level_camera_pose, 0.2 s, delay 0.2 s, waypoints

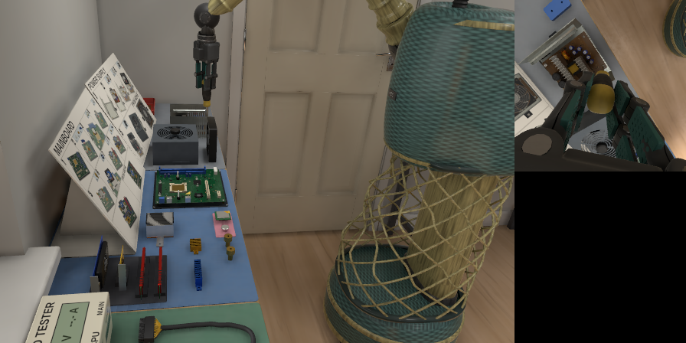R -154 437 1536, 0 100 0, 76 -1 -65, 28. Base. Camera 638, 3 45 89, 100 -7 0
R461609634500600500576499435028 B500500500

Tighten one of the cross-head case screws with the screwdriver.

R461608634500600500584500445001
